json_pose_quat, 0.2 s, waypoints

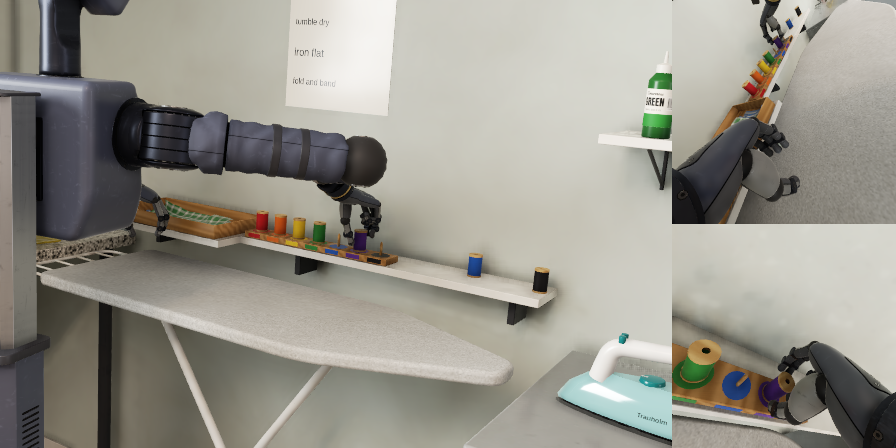R 629 -380 1024, 20 -10 -98, 88 -41 22, 45, tips 15 17 125, 24 76 126, 7 76 126, -10 39 64, -21 39 58. L 508 134 982, 5 -7 -100, -49 87 -9, 45, tips 15 -17 124, 21 -77 125, 4 -76 126, -13 -78 122, -28 -79 109. Base. Camera -1102 -988 1403, 92 35 -19, 37 -93 7
{"right": {"position": [0.629, -0.380, 1.024], "rotation": [0.096, 0.838, 0.534, 0.056], "gripper": 0.045, "thumb": [0.015, 0.017, 0.125], "index": [0.024, 0.076, 0.126], "middle": [0.007, 0.076, 0.126], "ring": [-0.010, 0.039, 0.064], "little": [-0.021, 0.039, 0.058]}, "left": {"position": [0.508, 0.134, 0.982], "rotation": [0.014, -0.253, 0.967, -0.041], "gripper": 0.045, "thumb": [0.015, -0.017, 0.124], "index": [0.021, -0.077, 0.125], "middle": [0.004, -0.076, 0.126], "ring": [-0.013, -0.078, 0.122], "little": [-0.028, -0.079, 0.109]}, "base": [0.000, 0.000, 0.000]}

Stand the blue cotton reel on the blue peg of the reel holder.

{"right": {"index": [0.024, 0.076, 0.125], "ring": [-0.010, 0.041, 0.065], "little": [-0.021, 0.039, 0.060]}, "left": {"index": [0.021, -0.076, 0.125]}}
